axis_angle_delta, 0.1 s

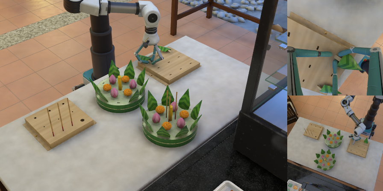R 604 -114 10, 0 -1 -100, -100 3 0, 22, tips 0 -17 167, 15 8 167, -15 9 167. Base. Camera 1764 -1174 1056, -59 52 -62, 66 75 -1

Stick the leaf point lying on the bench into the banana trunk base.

gripper: 2.2; thumb: 0.0 0.0 0.0; index: 0.0 0.0 0.0; middle: 0.0 0.0 0.0
base: 0.0 0.0 0.0
